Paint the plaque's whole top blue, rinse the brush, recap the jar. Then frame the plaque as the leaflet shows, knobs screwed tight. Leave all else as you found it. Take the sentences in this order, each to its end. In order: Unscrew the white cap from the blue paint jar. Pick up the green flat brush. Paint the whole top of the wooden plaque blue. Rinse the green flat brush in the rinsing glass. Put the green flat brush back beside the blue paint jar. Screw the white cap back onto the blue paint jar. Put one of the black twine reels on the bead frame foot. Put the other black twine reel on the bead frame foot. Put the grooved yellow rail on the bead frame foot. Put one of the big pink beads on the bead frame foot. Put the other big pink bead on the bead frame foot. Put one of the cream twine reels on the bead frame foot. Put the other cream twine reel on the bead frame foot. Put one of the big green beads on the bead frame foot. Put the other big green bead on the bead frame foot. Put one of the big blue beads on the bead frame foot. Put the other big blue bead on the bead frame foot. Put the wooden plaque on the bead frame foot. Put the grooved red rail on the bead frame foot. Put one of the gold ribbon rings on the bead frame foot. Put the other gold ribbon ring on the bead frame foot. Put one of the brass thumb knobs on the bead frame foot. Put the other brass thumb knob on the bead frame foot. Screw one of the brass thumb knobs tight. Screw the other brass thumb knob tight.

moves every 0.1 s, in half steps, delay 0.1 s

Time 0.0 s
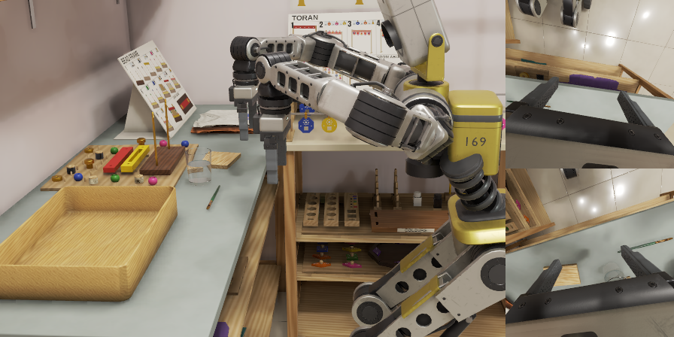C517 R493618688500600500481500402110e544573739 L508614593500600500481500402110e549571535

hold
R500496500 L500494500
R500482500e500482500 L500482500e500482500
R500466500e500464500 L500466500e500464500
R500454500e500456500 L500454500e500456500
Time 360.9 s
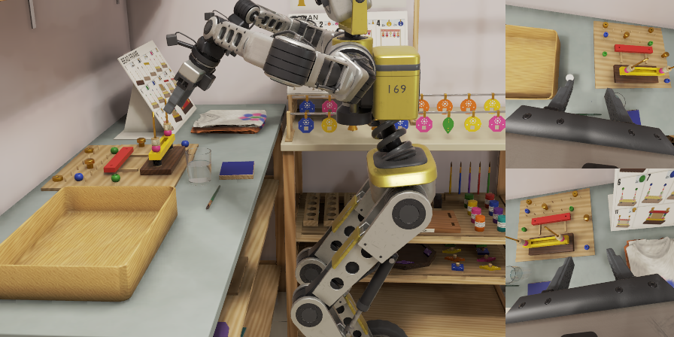C517 R462591769441581498497500600061e537571822 L450591654444581517529500596059e516554582

hold
B500500501
B500500508
B500500518
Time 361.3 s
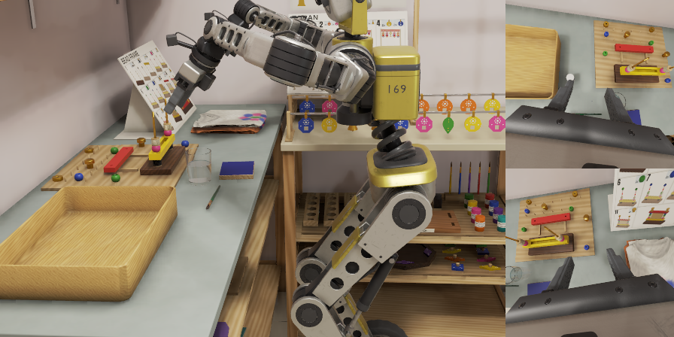C517 R461591768441581498496500600061e536571822 L450591653444581517528500596059e516554581

B500500521
B500500512
L500500500
hold
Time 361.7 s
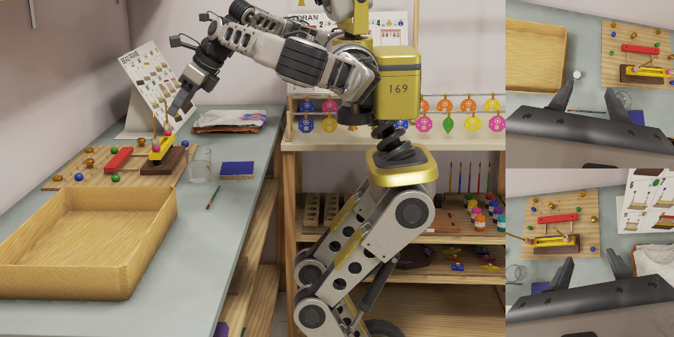C517 R458591763441581495492500600061e531571820 L452591648443581514524500597059e521554579

hold
hold
R483500498500500500497 L489510509500504500500
R463500493500498500494 L475522521500510500497
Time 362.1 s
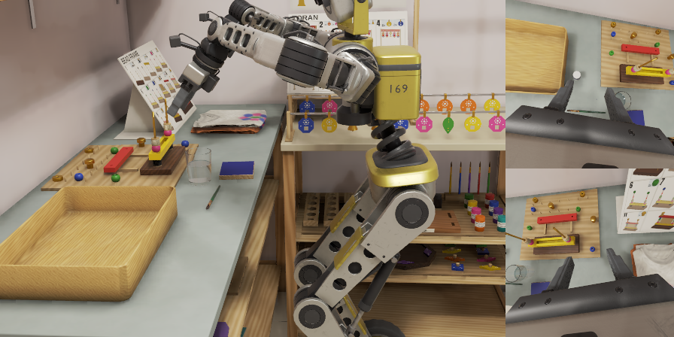C517 R457591763441581496493500600061e530571820 L451592649443581515526500597059e520554580

R439502487500498497500 L457536531499516499500
R420504483500498497497 L446546540499520499500
R409512480501496499500 L439554547499522499500
R407524482501496499500 L435558552499524499496
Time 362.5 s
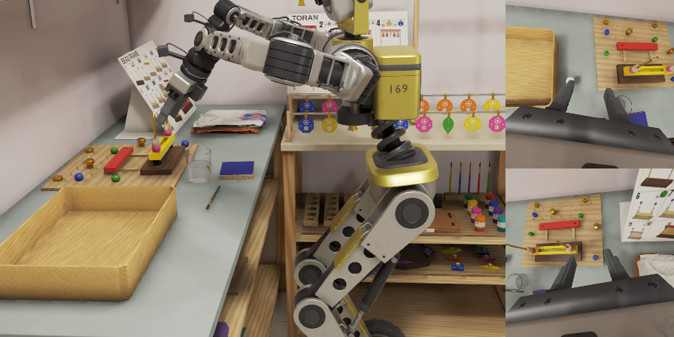C517 R443592760443582494491500600052e518572813 L441600656447582521537500593056e510555586

R412540483 L434558550499526499500
R417552483501498499496 L434556550500526497497e445518550
R424562484501496499500 L435556552500524497500e447522554
R426568486500496500500 L435558552499524499497e447530560
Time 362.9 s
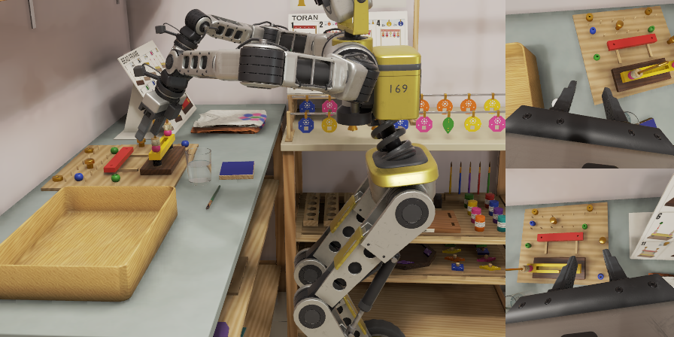C517 R424601756445583494489500599048e507575803 L427613667454583530554500584049e497560598

R427568487500496500500 L434558550500526500500
R429568485499496499496 L434556550500526500500
R429570485499498499500 L438554549499524499500
R429570485501498499500 L442548544499522499497
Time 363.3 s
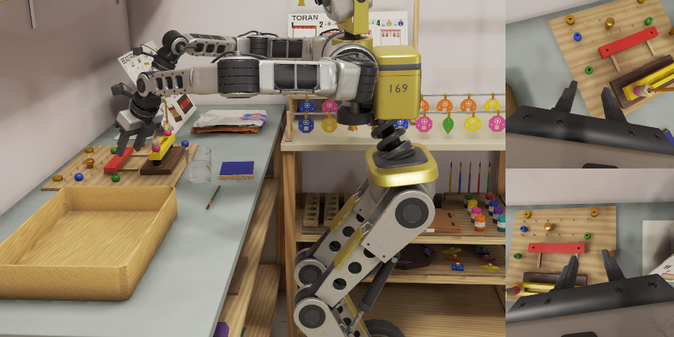C517 R408617753446584492486501599044e499581791 L413626679461584537569500572046e487570614

R432566485501496499500 L456538535500516500500
R436558487 L470526524500512500500
R449546490 L485512510
R466530493500498500497
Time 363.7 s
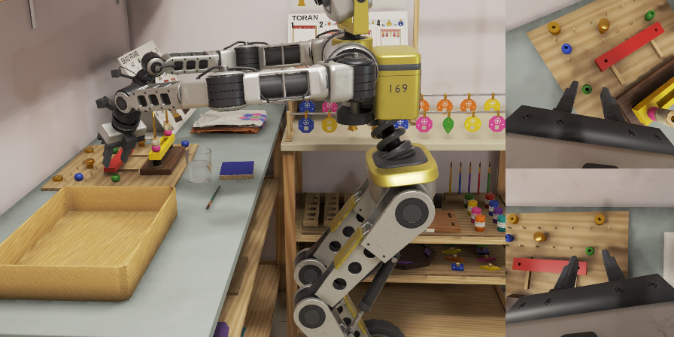C517 R394631751448585491484500599044e491585773 L404634685467585541577500564043e483577625

R484514496
hold
L499500501
R499500501
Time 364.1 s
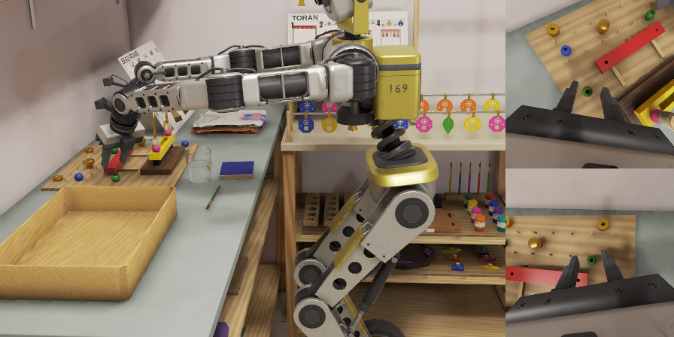C517 R390634750448585491483500599041e490585768 L404634686467585541577500564043e483577625

L500500500
hold
hold
R500510500 L500510500
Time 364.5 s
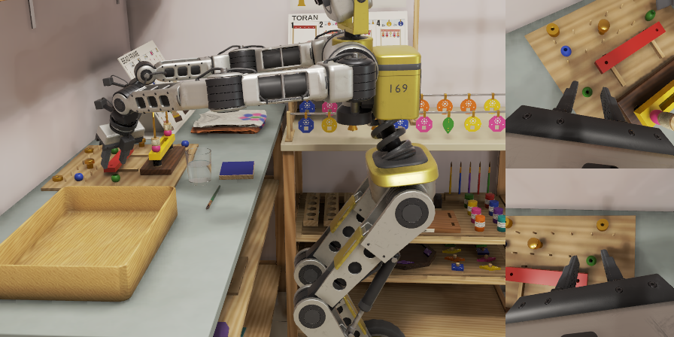C517 R390634750448585491483500599041e490585768 L404634686467585541577500564043e483577625

R500522500 L501522499
R501534499 L501534499
R501538499 L501538499
R501534499 L500534500
